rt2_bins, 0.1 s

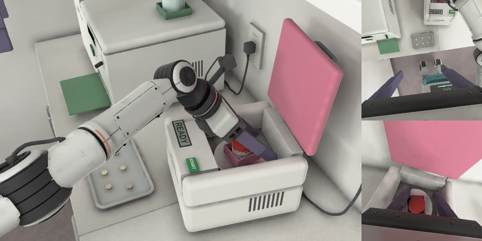R 781 -73 133, 66 -15 -74, -9 -99 12, 74. L 349 132 408, 0 0 -100, 0 -100 0, 128. Camera 416 -592 720, 26 72 -64, 93 -37 -4

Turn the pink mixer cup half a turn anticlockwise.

0 126 131 128 124 132 139 108 128 128 128 128 128 128 0
